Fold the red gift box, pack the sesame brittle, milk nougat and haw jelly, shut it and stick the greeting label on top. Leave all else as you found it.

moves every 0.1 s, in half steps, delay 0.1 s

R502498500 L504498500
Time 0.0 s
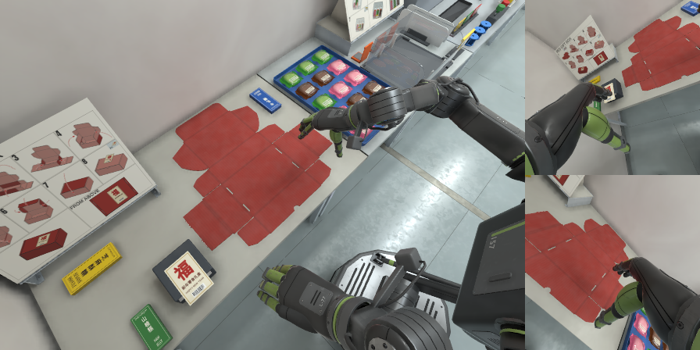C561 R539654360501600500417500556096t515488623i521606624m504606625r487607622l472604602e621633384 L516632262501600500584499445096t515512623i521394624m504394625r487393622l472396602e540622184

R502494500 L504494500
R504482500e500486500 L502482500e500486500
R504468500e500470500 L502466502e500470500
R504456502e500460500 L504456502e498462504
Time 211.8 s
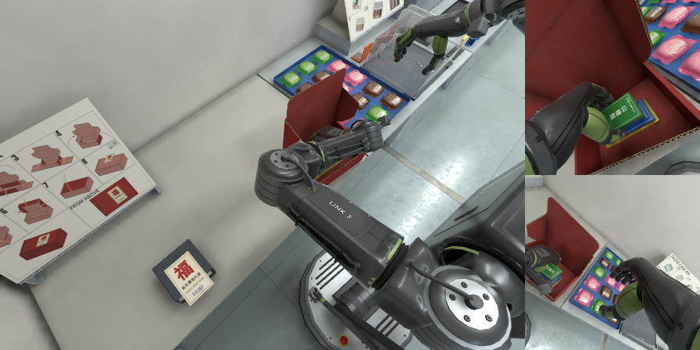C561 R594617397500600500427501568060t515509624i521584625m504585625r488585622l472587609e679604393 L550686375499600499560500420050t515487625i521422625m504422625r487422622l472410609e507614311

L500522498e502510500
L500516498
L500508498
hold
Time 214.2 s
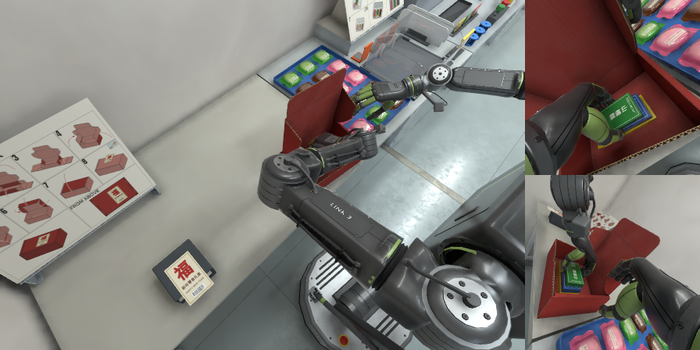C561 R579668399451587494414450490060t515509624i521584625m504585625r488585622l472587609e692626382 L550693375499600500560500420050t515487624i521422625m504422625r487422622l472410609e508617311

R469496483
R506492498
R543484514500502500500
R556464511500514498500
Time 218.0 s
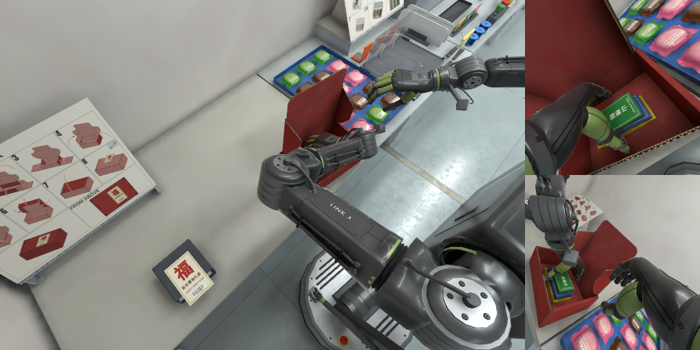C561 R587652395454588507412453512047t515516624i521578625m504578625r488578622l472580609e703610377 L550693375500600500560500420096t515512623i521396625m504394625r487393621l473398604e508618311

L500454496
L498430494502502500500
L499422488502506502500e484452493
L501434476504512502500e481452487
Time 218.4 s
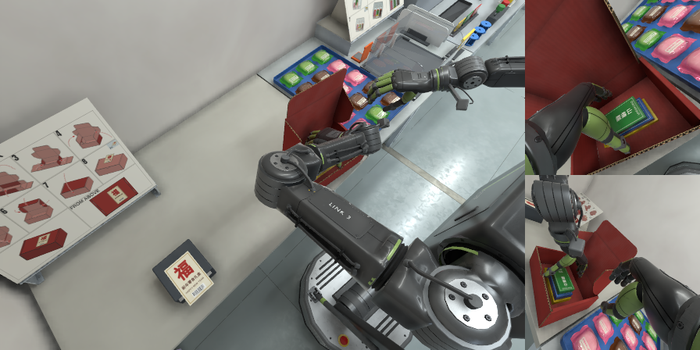C561 R587652395454588507412453512047t515516624i521578625m504578625r488578622l472580609e703610377 L550684375500600501560500420096t515512623i521396625m504394625r487393621l473398604e506613310

L504460460508524504500e471470473
L505484446512532505500
L505492442514536505500
R494488492500504500500 L505494444514536505500
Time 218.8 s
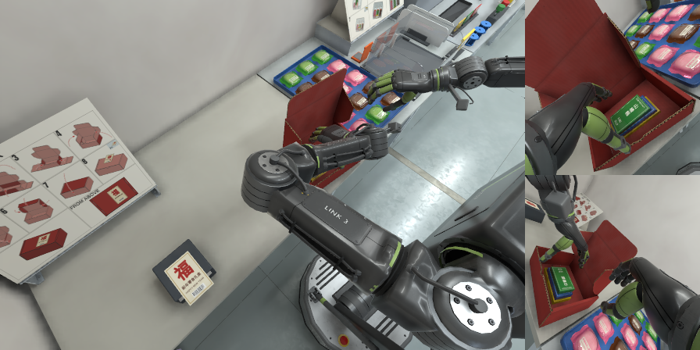C561 R587652395454588507412453512047t515516624i521578625m504578625r488578622l472580609e703610377 L551675367498600507546507412096t515512623i521396625m504394625r487393621l473398604e500606304

R485468483500510500500 L502496450512532505500
R475450477500516500500 L498498454512530505500e470496451
R469440475500522500500 L490498453514532503500e465496434
R465436472500524500500 L480500451516534501500e460502412
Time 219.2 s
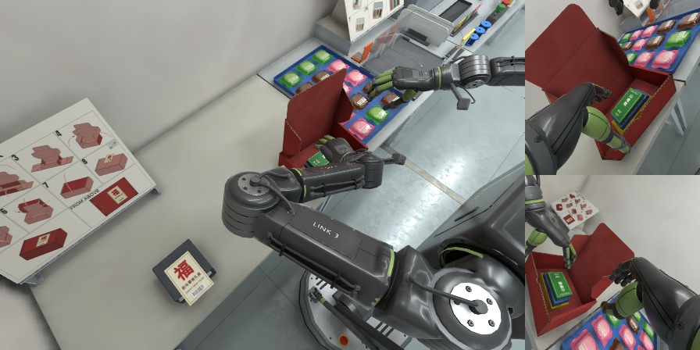C561 R584646393455589510413454518047t515516624i521578625m504578625r488578622l472580609e702611378 L551674357497598517522517404096t515512623i521396625m504394625r487393621l473398604e492606293

R465436470500524498500 L468502452518532499500e459504392
R463434472500524498500 L456502458520532497500e466500378
R457440476498526498500 L450504462520532495500
R451450480498524498500 L446506461520532495500
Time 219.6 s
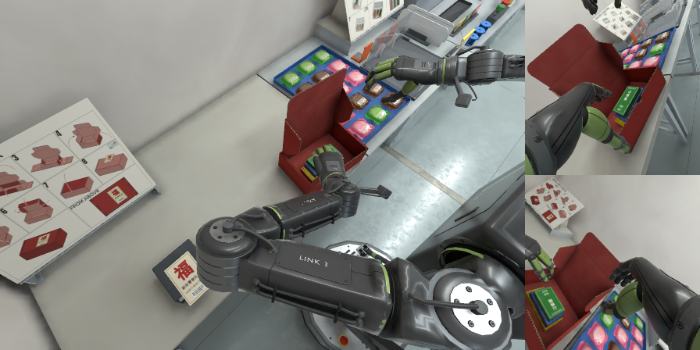C561 R576633388458589517418454533047t515516624i521578625m504578625r488578622l472580609e690616386 L545674348503595530498530405096t515512623i521396625m504394625r487393621l473398604e484606271

R441460485500522498500 L446506461522532495500
R436472491500520498500 L450504466520532495500
R446482493500516498500 L459504470516526495500
R460490498500510500500 L471504479512518497500
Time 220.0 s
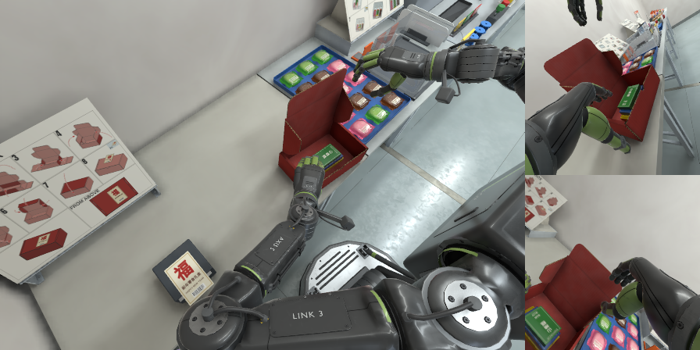C561 R563624385462590523424455548047t515516624i521578625m504578625r488578622l472580609e664620395 L534675341515589543477545414096t515512623i521396625m504394625r487393621l473398604e483610243

R470494499500508500500 L477502483508514496500
R472494501500508500500 L479502485508514496500
R458490500500510500500 L463500488508514490500
R440488499500514498500 L440496495507514480500
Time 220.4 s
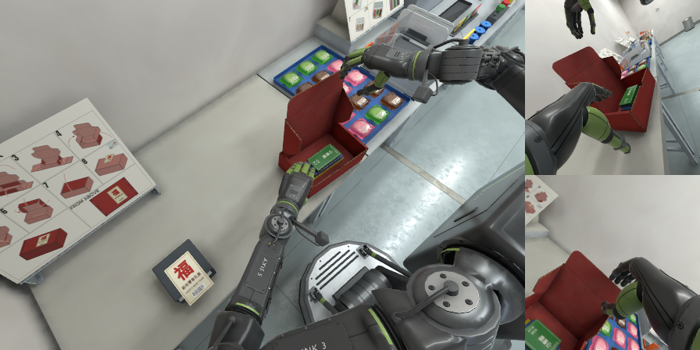C561 R555622385464590526428456553047t515516624i521578625m504578625r488578622l472580609e651620397 L528677337523585547467552421096t515512623i521396625m504394625r487393621l473398604e488620230

R448492500500512498500 L444492499507512480500
R478496499 L474492501
hold
hold
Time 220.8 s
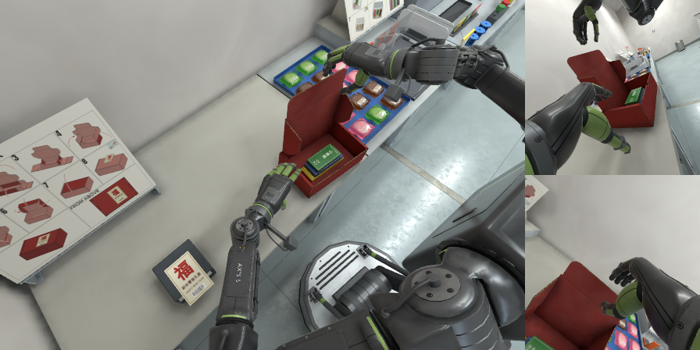C561 R545621385468590528431457559047t515516624i521578625m504578625r488578622l472580609e637619396 L517676336536580548467559426096t515512623i521396625m504394625r487393621l473398604e491626227

R506496500
hold
hold
L502500500
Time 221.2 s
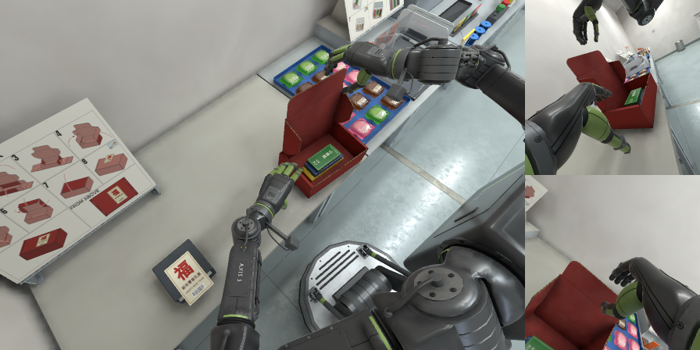C561 R546621386467590528431457558047t515516624i521578625m504578625r488578622l472580609e637619396 L518676336536580548467559426096t515512623i521396625m504394625r487393621l473398604e491625227

hold
R504498498
L504496500
hold
